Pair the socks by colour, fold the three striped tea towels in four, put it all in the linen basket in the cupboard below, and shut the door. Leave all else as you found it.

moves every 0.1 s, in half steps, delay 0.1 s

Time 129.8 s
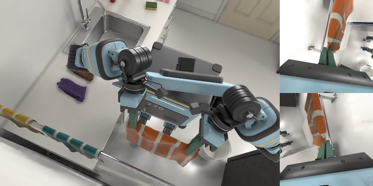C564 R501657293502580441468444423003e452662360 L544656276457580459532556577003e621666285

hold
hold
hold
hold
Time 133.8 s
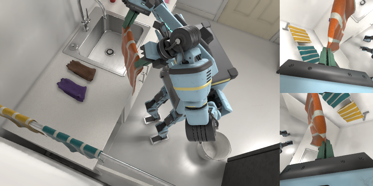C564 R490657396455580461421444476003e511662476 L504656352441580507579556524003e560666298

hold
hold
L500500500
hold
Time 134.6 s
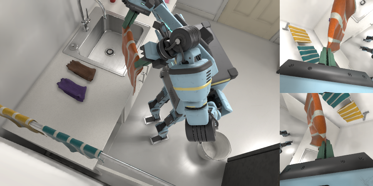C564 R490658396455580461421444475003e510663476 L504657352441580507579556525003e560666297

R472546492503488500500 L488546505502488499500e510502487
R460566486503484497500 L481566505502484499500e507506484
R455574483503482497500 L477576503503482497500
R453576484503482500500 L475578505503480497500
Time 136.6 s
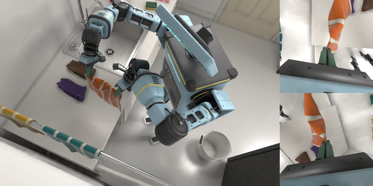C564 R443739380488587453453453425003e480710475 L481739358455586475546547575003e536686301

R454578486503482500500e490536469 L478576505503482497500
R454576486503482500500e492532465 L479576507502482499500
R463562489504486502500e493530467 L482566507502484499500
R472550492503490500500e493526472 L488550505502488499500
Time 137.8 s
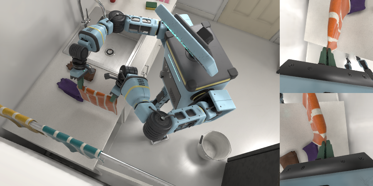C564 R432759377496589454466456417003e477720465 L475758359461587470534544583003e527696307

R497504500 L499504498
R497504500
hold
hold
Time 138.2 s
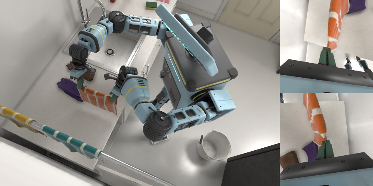C564 R432759377496589454466456417003e477720465 L475759359461587470534544583003e527696307

hold
hold
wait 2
Le495516497
Le490540490
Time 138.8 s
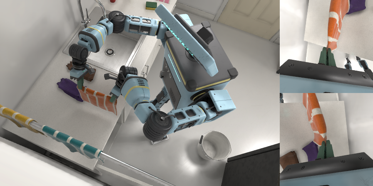C564 R432759377496589454466456417003e477720465 L475759359461587470534544583003e527697306

Le485554489
Le487556490
L500502500e486560493
Le489558496
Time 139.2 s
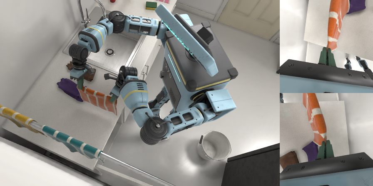C564 R432759377496589454466456417003e477720465 L475759359461587470534544583003e524710304

R500506500 L500506500e490548500
R498520501 L498520501497498497500e492518506
R498536504 L500536503496496493500e494492515
R498548507 L501546507495494491500e493482524
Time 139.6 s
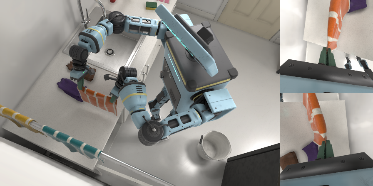C564 R432764377496589454466456417003e477722466 L475763359464588468534544583003e523715305

R500554510 L505554512495494491500e489496527
R504556515 L506554513496496493500
R507552521 L508552519
R510546528498500501500 L512546527499500498500
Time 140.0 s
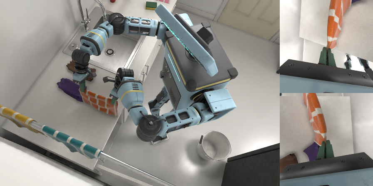C564 R432775380496589454466456417003e477728470 L476775363470588465534545583003e520717310

R514544535 L516544536497500500500
R516544544497500500500 L517542543
R517542546 L518542547498500501500
R518540547497500500500 L518542547498500501500
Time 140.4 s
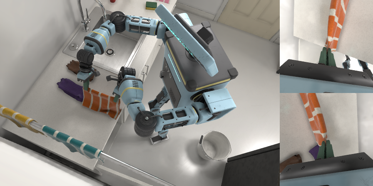C564 R436785389495588453466454418003e479733480 L479784371470588463534546582003e517723318

R518540547498500501500e516512551 L520542546
R517540546498498501500e515510547 L518540544498500501500
R516542541 L517540543
R516544541500500500500 L517542543e493522542
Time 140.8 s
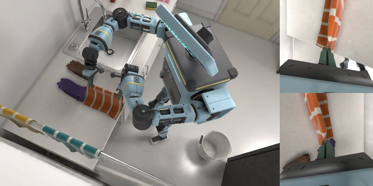C564 R440794399495587452467453418003e483737491 L484793381469587462534548581003e515729328

R514540543 L516540541e496520542
R516540541 L517540540e499526543
R516540541 L519540542e500528541
R516542544 L517540543
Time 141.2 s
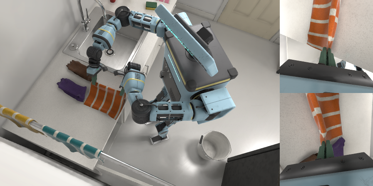C564 R444803408495587452467453418003e487740499 L487802391469587462533548581003e514734338

R516540544 L517540543
R517538543 L517540543
R516536538 L517534540e508538538
R511528530 L514526530e509540526
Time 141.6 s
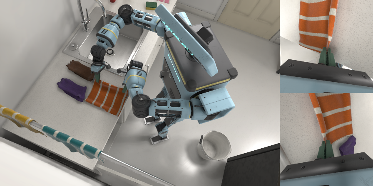C564 R448811418495587451467453418003e492743506 L491811400469587462533548581003e515741347

R507516521 L508516519e507528515
R502506509 L502508509
hold
hold
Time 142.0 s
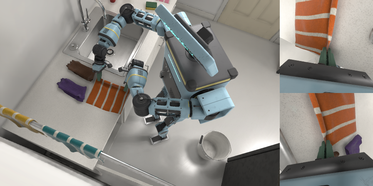C564 R449813420495587451467453418003e493743507 L492813402469587462533548581003e516745349

hold
hold
hold
R501500502
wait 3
R502502506 L502502506505500496500
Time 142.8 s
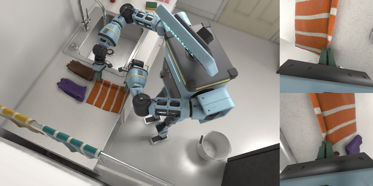C564 R449813420495587451467453418003e493743508 L492813402469587462533548581003e516745349

R503502510 L503502510511498494500
R503502513 L503504513512498493500
R503502513500500500510 L503504513512500493510
R503500510 L502502512509500495500
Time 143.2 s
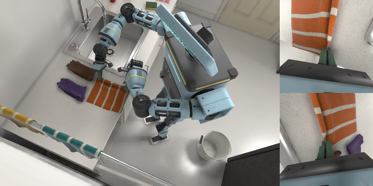C564 R449814423495587451467453418008e495743510 L493813405474591469535539585006e516746347

R502496506500500500518 L502498506506500498520
R501494504 L501496504504500499500
R501492504500500500508 L502494506506500498508
R500470503 L495470504506500498500
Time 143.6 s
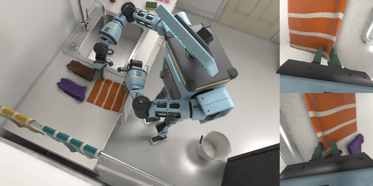C564 R450813424495587451467453418033e495742511 L493812406475593473536535587032e516746346

R501448502500500500507 L489446499504500499507
R502438499 L485436494504500499500
R502442499 L488442495
R500464500 L492462496502500499500
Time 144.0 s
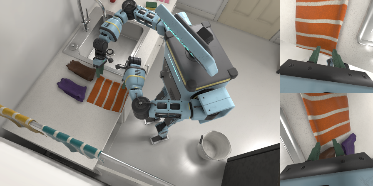C564 R450801424495587452467453418040e496738513 L491800405476594476536532588039e515741343

hold
hold
hold
R503500497500508497500e500492500 L495500497502508499500
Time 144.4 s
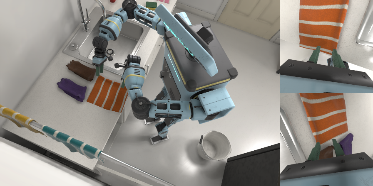C564 R450799424495587452467453418040e496738513 L490798405477594476536531588039e515740342

R509500495501516494500 L490500490502516496500
R513500494501524492500 L483500483502524496500
R517504496504528489500 L482502481503530495500
R516502494504530489500 L481502480502532493500
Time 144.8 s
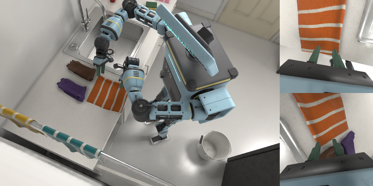C564 R453799423492588454451456425040e496737513 L487798402476595482552528581039e515739337

R516500492503532487500 L479500481504532492500
R518500493503532487500 L479500481504534492500
R516500494503532487500 L479500481503534495500e502490467
R515500493503532487500 L479502481503532495500e501490470
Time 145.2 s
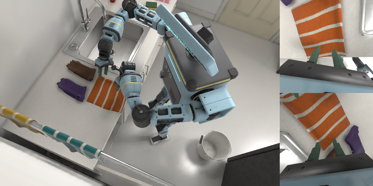C564 R456799422489590458430463438040e496736513 L482799398478597490572523566039e515738329

R516502492503532487500 L479502481504532492500
R516502492504532489500 L479500481504532492500
R516500494505530488500 L480500482503532495500
R515500493503530487500e491492489 L480502482503532495500
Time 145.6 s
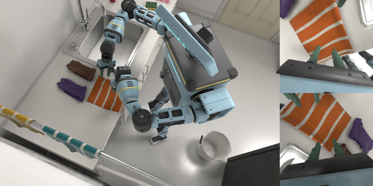C564 R460800420488593464415472456040e494736511 L478799394481598498587518547039e516737324

R515502493503532487500 L480502482504534492500
R515502493503532487500 L479502484504532492500
R515502493503532487500 L479502484503532495500
R516502492503532487500 L480500482503532495500
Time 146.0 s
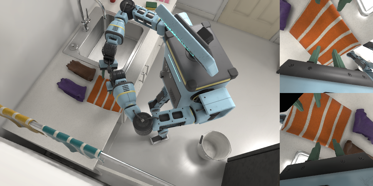C564 R463800419488594469404480478040e492736508 L473799390487599504596512524039e517738320

R516500492503532487500 L480500482502534493500
R515500493504532489500 L480502485504534492500
R515502493504530489500 L480502485505532493503
R516502492503530487500 L480502482503532495500
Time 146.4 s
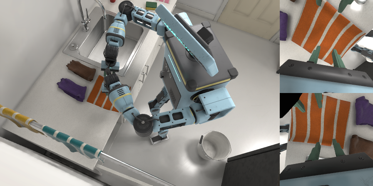C564 R466800417489596474401489501040e490736505 L469799387494599510600506499040e517739319

R516502492503532487500 L480504482503532495500
R515502490504532486500 L482504484502534493500
R515504490503530487500 L482506484502532493500
R511522488501522492500 L477522485502522496500
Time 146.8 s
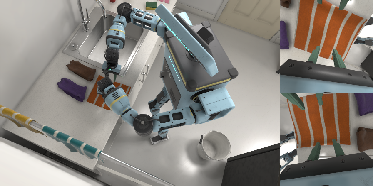C564 R470800415492597479403498525040e488737501 L465800383502599512597501475042e517740321

R510542487502512496500e492514481 L477542485502512499500
R507550486 L483550488502506499500
R503546487500502500500 L488546492500502500500e499516511
R503540495 L495538497
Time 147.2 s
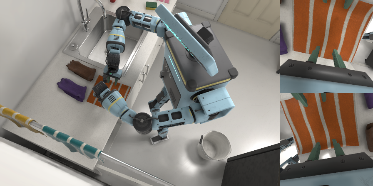C564 R471810412493598480405499531040e487742498 L461810380504599513595500469042e517744324

R502530499 L497526500
R500524500 L500522500
R500526500 L500522500
L500514500
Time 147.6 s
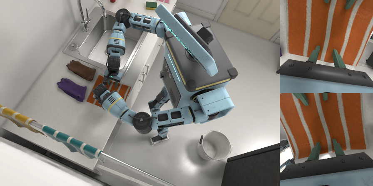C564 R471815412493598480405499531040e487744497 L461815380503599513595501469043e518747325

R498512501 L500512500500500500497
L500512500500500500496
hold
hold
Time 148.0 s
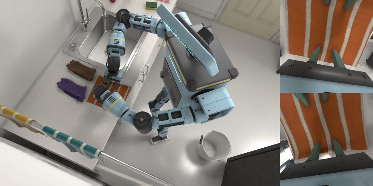C564 R471815412493598480405500531040e487744497 L461815380504599513595500469039e518747325

hold
R498512501500500500494 L497512500500500500495
hold
hold
hold
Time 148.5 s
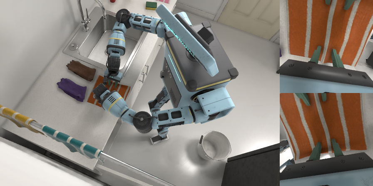C564 R472815412493598479405500531035e487745497 L461815380504599512595500469035e517747326

R497512503501500502490 L499512498503500500492
R497512503501500502490
hold
hold
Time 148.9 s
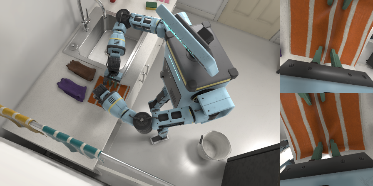C564 R472815412493598479405500531026e487745497 L461815380504599513595501469027e518747325

R497512503502500499494 L499512498500498500492
hold
L498510501500500500500
R497510503501500502500
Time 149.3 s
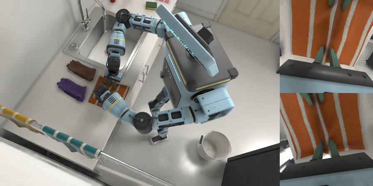C564 R472815412494598480405500531022e487745497 L461815380504599513595501469020e518747325

R497510503501500502490 L498510501500500500492
R497510503500500500490
R498510501500500500493 L500510500
hold
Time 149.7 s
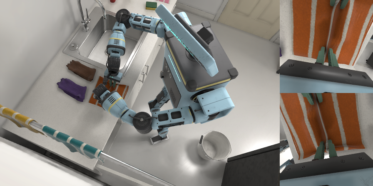C564 R471815412493598479405499531006e487745497 L461815380503599513595501469013e517747325

R500510503502500499503 L500510500500500500495
hold
hold
hold
R498510501502500499495
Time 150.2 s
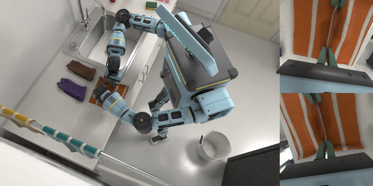C564 R471815412493598480405499531007e487745497 L461815380503599513595501469008e518747325

hold
hold
R500510503500500500500
hold
hold
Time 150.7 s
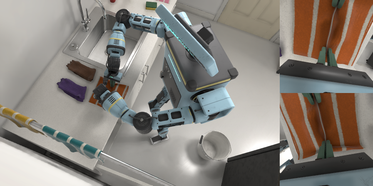C564 R471815412493598480405499531002e487745497 L461815380503599513595501469008e518747325

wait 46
R500500503 L500500500
R500490503501500502500 L500490500501500502500
R500476500501502504500 L500476500501502504495
R502464499502502506500 L500464500502502506500
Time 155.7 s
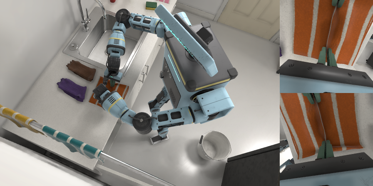C564 R471814412492598480405498531002e487744497 L461813380502599513595502469007e517746323

R503460500504502505500 L500462500502502506500
R501462502504502505500e497476500 L502464499504502505500
R500464500502502506500e497476500 L500464500503502503500
R500466500 L500464500501502504500
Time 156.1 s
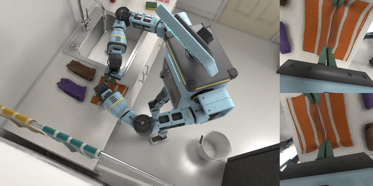C564 R471805412487598482406493533002e486739497 L461804380498599515594507468005e518741319

R503474500501500502500 L503476500
R501482502501500502500 L502482499501500502500
R500492500 L500492500501500502500
hold
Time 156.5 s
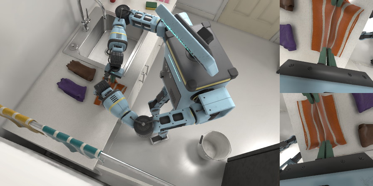C564 R471800412485597483406491533002e486737497 L461799380496599516594509467005e518739317

hold
hold
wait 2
R500500500501500502500 L501504502
hold
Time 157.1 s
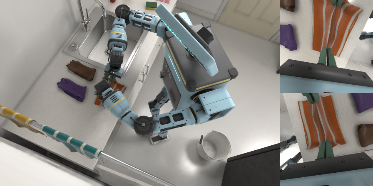C564 R471799412485597483406491533002e486737497 L461799380496599516594509467005e518739317

hold
hold
hold
R502490499500502503500 L500488500503502503500
R503476500502502506500 L500474500502502506500
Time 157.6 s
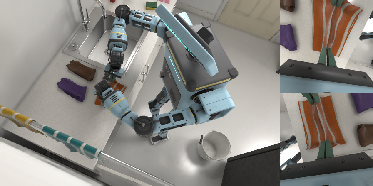C564 R471799412484597483406490533002e486736497 L461798380495599516594510466005e518739317

R503460500505504509500 L500460500503502510500e503474479
R504452499505504512500 L502454499505504512500
R504448499505504512500 L500448500505506512500
R504450499505504512500 L500450500505504512500
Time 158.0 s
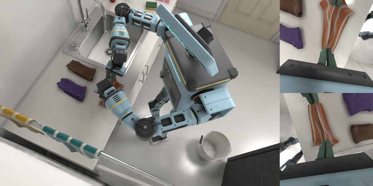C564 R472788412475596487408481535002e485732496 L461788380487597519591519464005e519734312

R504462499503504510500 L500460500505504509500
R502474499502504506500 L500474500502502506500
R500488500503502503500 L498486501
R500496500 L498496501501500502500
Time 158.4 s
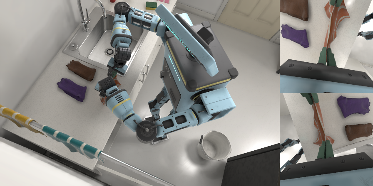C564 R472782412470595490411475537002e484729494 L461781380483596521590524463005e520731309

R500500500
hold
hold
hold
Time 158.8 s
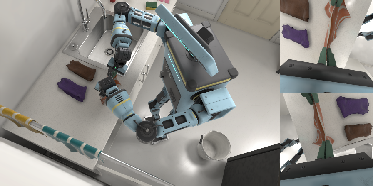C564 R472782412469595490411475537002e484729494 L461782380482596522590525463005e520732309

L499500498
L499498498
hold
hold
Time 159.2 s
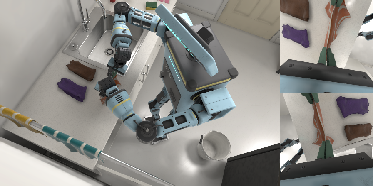C564 R472782412469595490411475537002e484729494 L461781380482596522590525463005e520731309

hold
hold
hold
hold
